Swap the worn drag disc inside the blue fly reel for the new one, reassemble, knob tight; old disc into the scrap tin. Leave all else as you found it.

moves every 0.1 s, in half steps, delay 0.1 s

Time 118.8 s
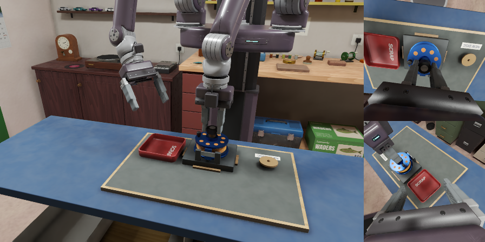C524 R479567430540576449422500438094e472459482 L525582417500600500599499485032e554472453

L505498502501388502500
L505496502501390502500
L505496502501390502500
L503496503501388502500
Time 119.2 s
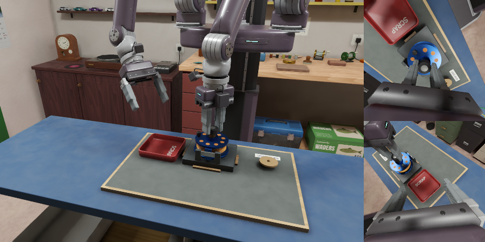C524 R479567430540576449422500438094e472459482 L525582417501600500584500554032e554472453

L503496503501390502500
L503496503501390502500
L504496500501388502500
L504496500500388500500
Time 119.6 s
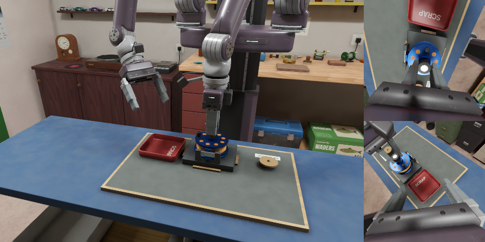C524 R479567430540576449422500438094e472459482 L525581417500600500507500600032e554472453

Re500502500 L504496500500390500500e498496494
L504496500500398500500
L504496500500436500500
L504496500500476500500
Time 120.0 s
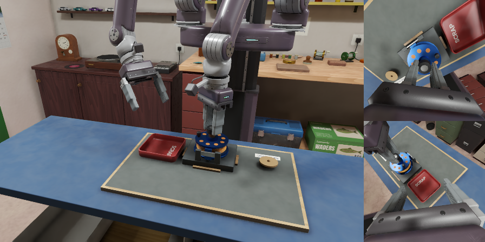C524 R479567430540576449422500438094e472459482 L525581417500600500445500583032e553471452

hold
hold
L504498500500546500511
L504498500498592501500
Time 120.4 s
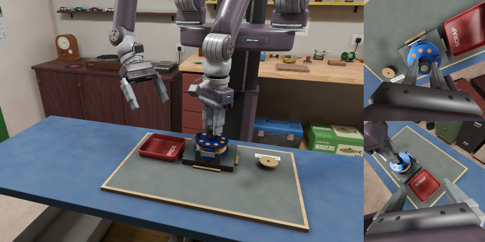C524 R479567430540576449422500438094e472459482 L525581417500600500444500583032e553471452

L503496501498610501500
L501496504500612500500
L501498504500610500500
L503500501500610500500
